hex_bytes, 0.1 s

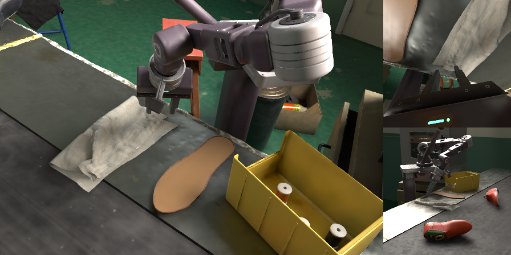R -11 540 709, -4 89 46, -100 0 -9, 43. Camera 1380, 7 64 77, 99 -11 0

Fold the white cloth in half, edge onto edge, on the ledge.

8008008008008008009D0
